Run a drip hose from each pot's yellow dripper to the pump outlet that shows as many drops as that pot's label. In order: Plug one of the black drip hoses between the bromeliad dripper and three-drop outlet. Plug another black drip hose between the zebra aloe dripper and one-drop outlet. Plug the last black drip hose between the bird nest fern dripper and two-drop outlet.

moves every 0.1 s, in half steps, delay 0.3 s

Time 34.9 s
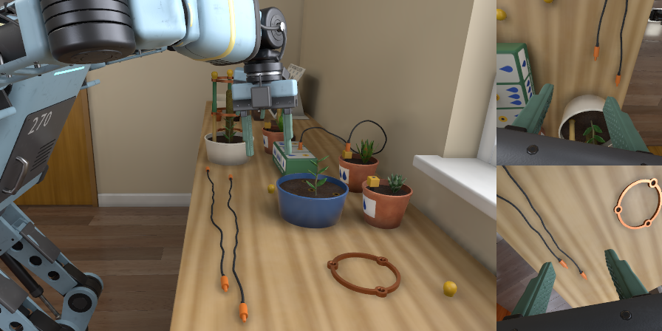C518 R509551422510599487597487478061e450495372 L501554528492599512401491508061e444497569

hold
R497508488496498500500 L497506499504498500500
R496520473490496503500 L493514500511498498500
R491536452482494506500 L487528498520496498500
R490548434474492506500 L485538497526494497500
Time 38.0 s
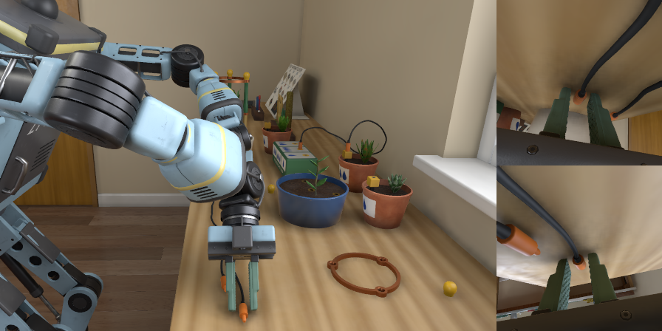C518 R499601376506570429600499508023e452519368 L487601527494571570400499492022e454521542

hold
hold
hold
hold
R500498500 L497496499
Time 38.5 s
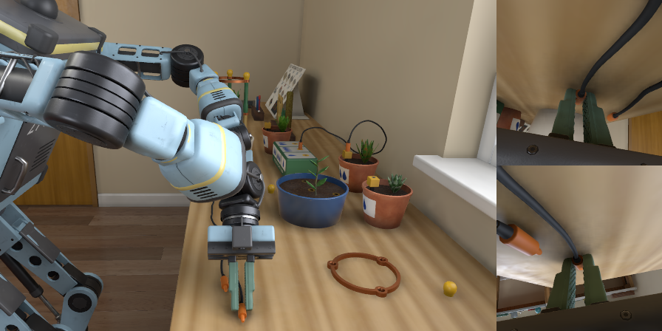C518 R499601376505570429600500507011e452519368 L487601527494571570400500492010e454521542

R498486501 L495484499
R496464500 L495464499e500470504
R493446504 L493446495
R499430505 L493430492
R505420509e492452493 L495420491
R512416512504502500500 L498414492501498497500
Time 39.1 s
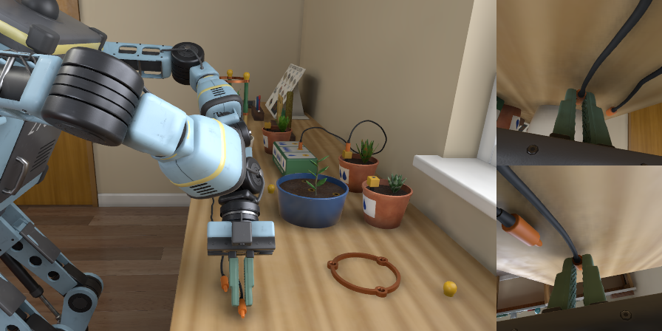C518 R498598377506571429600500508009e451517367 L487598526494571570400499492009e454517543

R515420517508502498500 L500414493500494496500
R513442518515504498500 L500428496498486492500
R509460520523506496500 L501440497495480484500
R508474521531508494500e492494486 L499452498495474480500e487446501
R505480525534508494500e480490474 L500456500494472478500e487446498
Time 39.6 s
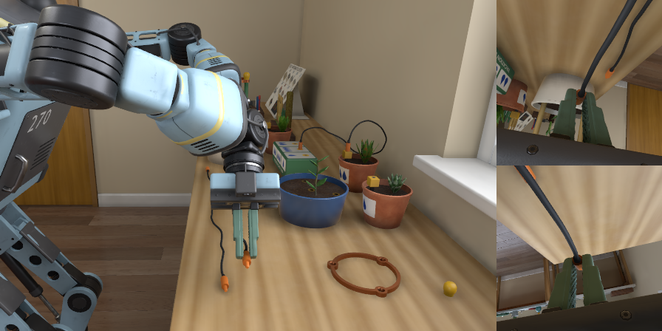C518 R500577379506573432600499507009e449506364 L486576524494572570400501491009e453504546

R504482523535508493500 L500458500494472478500e488462507
R505482525535508493500 L500458500493472476500
R504486527535508496500 L501462502494472478500
R506484526535508493500 L501460502494472478500
R505482525535508493500 L500458500494470478500
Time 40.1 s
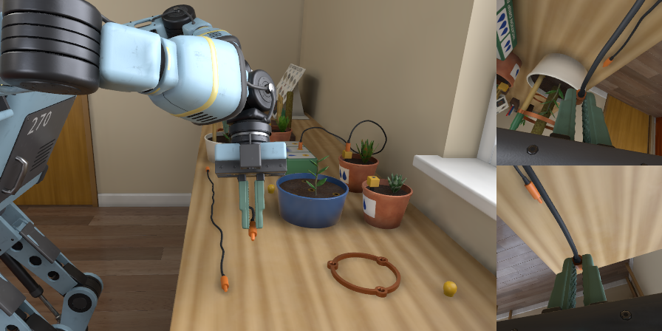C518 R502569385506588454600493499009e444502358 L486562524492576564407518468009e449492548

R505482525534508494500 L500458500494472478500
R506482526534508494500 L501458502493472476500
R506480526536508495500 L501460502493472476500
R506480526536508495500 L501458502494472478500
R505480525535508493500e481504479 L500458500494472478500e483472510
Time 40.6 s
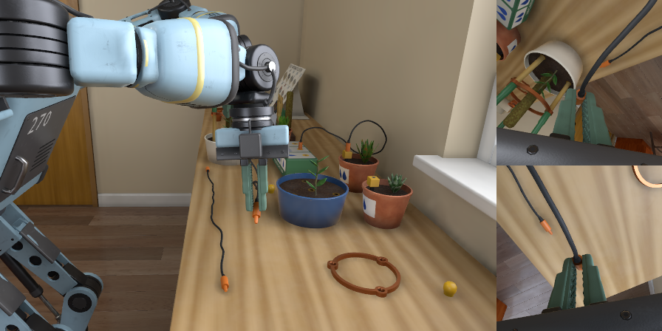C518 R503564393508598484599490488009e439504351 L486551524493581558425534443009e446486553

R505480525534508494500 L502458499494472478500e480470509
R506476526534508494500 L501460502494472478500
R508476525535508493500 L501460502494472478500
R507476524535508493500 L503458501493472476500
R506478522534508494500 L503460501494474478500
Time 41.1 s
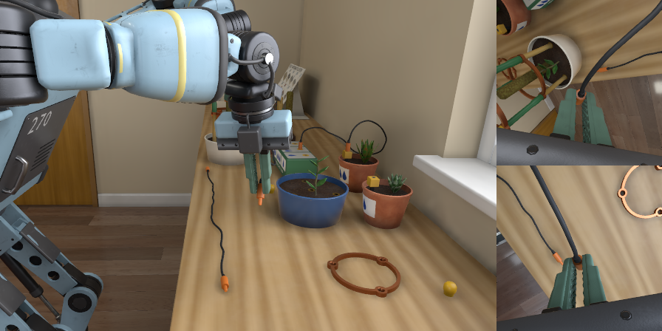C518 R505559400514598516597490477009e434506346 L486540524497586551451543424009e441479556

R506480522529508495500 L501464502493476481500
R506484518523506496500 L501472502496482486500
R503488510515502498500 L501482502497488490500
L502492499
R501498502502500499500
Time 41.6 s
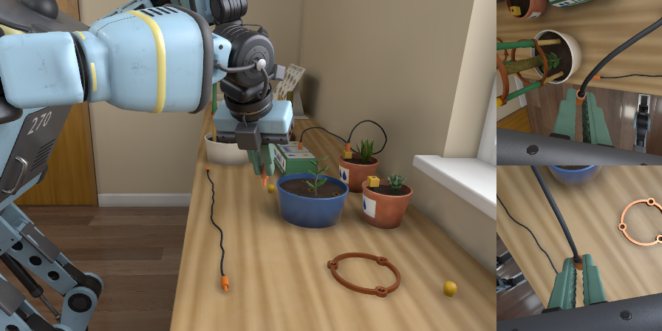C518 R507553406521587544594494467009e429510341 L487529525502589546481545413009e437474560

hold
hold
hold
hold
hold
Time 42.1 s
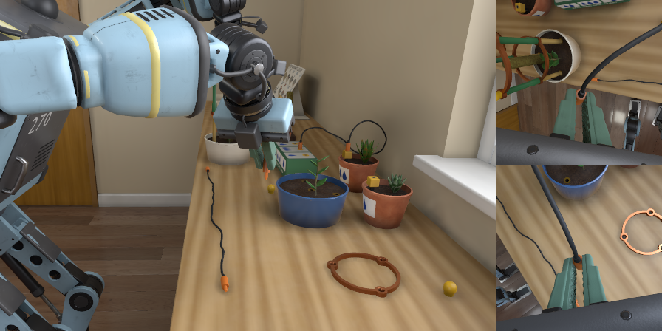C518 R507551408523584549594495466009e429511340 L487527525504589545488545411009e436473560

B504500501
B515501502
B528503503
B540504505
B550504507
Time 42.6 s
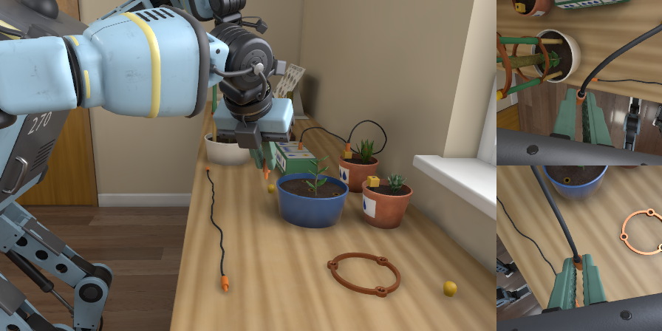C518 R507551408523584549594495466009e429511340 L487527525504589545488545411009e436473560

L504502502500498500500 B557505508
R502502499 B561506508
B563506508
B562505508
B557505508
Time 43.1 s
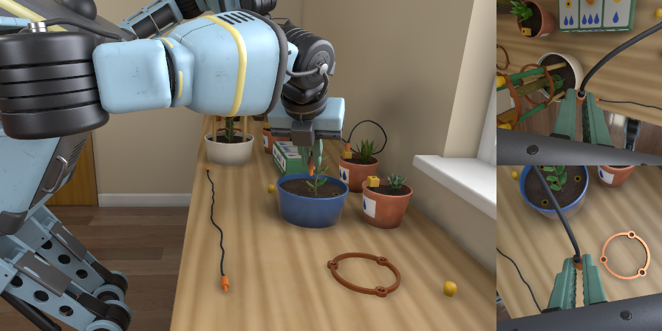C518 R531551414522584550595495468009e454511345 L508527531503589545490545411009e457473565

B549504507
B540503505
B528502503
B515502502
hold
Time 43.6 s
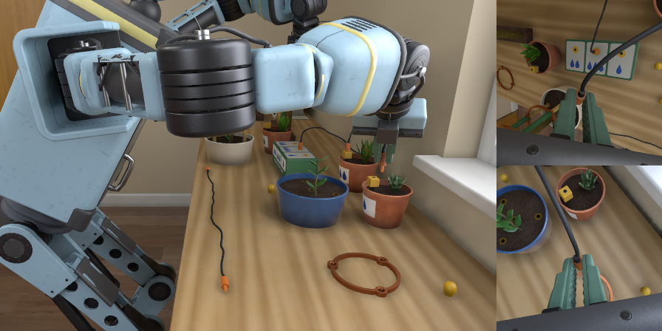C518 R565552424520584550596495471009e489511352 L539527540501589545493545411009e485473572

hold
hold
hold
hold
hold
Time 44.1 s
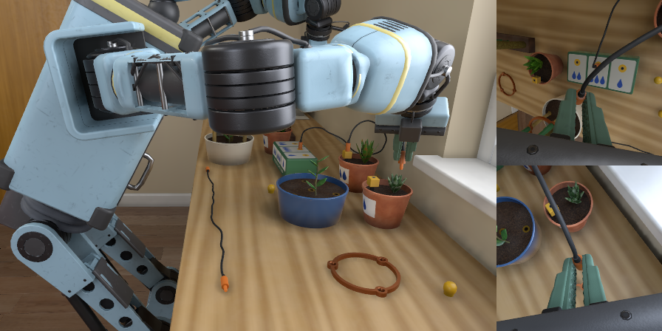C518 R572551427520584551596495471009e498511355 L545527542501589545494545411009e493473575

hold
hold
hold
hold
hold
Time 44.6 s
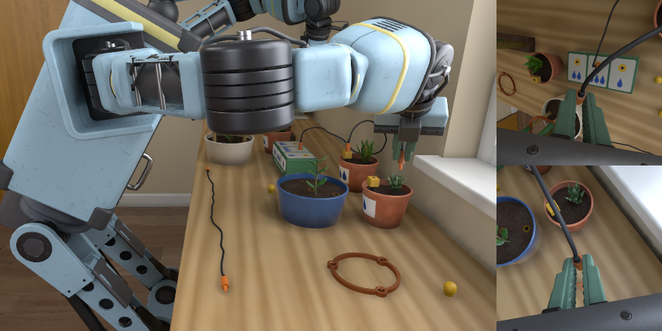C518 R573551427520584551596495471009e498511354 L545527542501589545494545411009e492473575

hold
R501502509502500499500 L500500500500496496500
R499504519504502500500 L502502499498492489500
R500508535507502500500 L502504499494486482500
R500510548510502501500 L503504498493482476500
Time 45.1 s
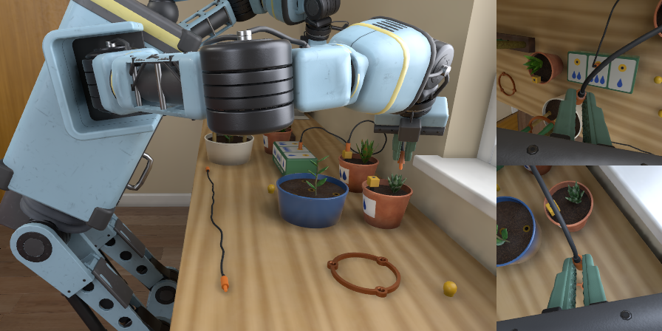C518 R573551427520584551596495471009e498511354 L545527542501589545494545411009e493473575

R503512556512502500500 L503504498494478474500
R503514556512504500500 L502504496495478471500
R501514557512504500500 L502506496494478469500
R500512556512502500500e517504518 L502514496494478469500
R499512549511502498500 L500536496495478471500e503518517
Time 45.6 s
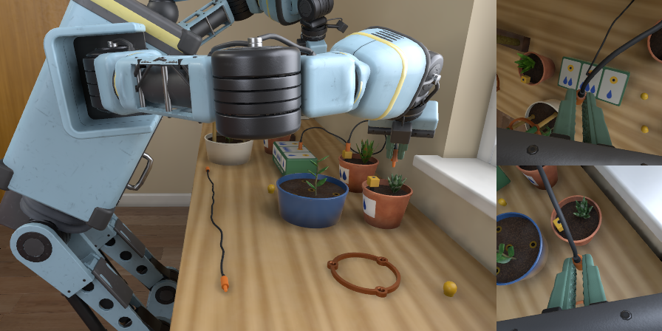C518 R573554437520580556595497470009e501513357 L546528542511590542514541410009e490472578

R500512539508504498500 L499558494496478470500e512530516
R499516531506502499500 L498582492497480467500
R498514524504502500500 L495598491497480467500
R496514521504502500500 L491606489497480467500
R496514521503502498500 L491604489497480467500e535540480
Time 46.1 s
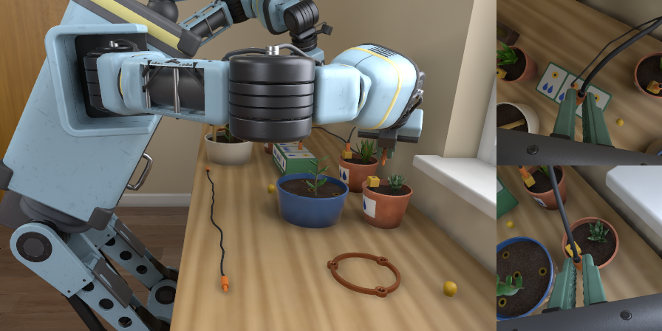C518 R573557451523575563594500466009e505515361 L546536541528586542543528414009e490475582

R498516520 L492600491497482467500e538546473
R498514520502502499500 L492592491496484470500e538552471
R499510514 L494570494499488478500e531542473
R499508510502500499500 L495546496498492485500
L496522498
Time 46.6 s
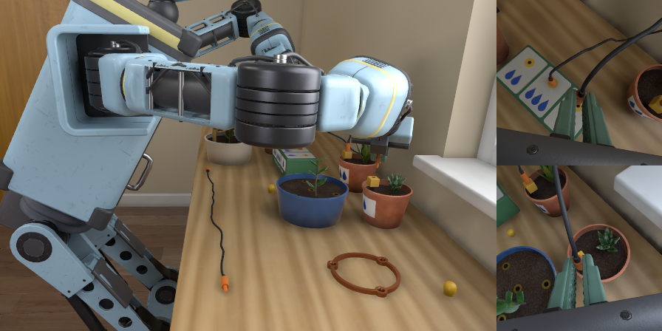C518 R572561457524572565594500465009e507517363 L544563538546576547563509423009e498486578

L500506500499498498500
hold
hold
R501504502 L501502502502500499500
R503508505 L502506503
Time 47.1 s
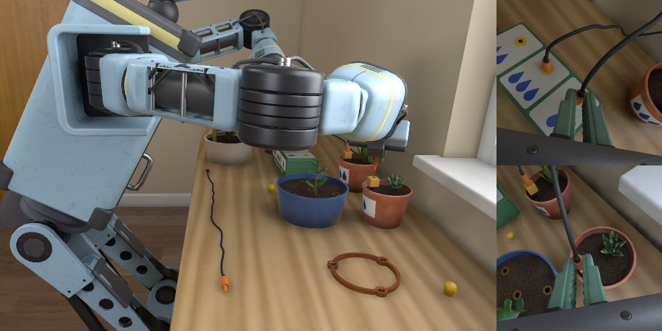C518 R572563459525571566593500464009e508518364 L543574537552571549569500427009e503493574

R505512509502500499500 L506512506502500499500
R504516511 L508514507502500499500
R503514510502500499500 L507514505502500499500
R503510505 L505510504502500499500
R501510502 L504510502
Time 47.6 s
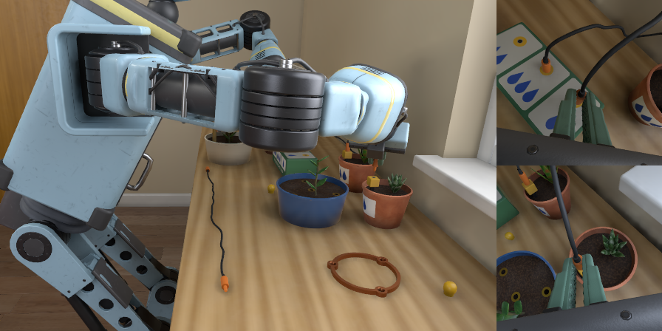C518 R572564460525571566593500464009e508519365 L544575538552570549569500428009e503494574

R501510502 L500510500e504518502
R500510500 L500510500e502522508
R500508500 L500510500e502524508
R499512498 L500510500
R500504500502500499500 L500504500
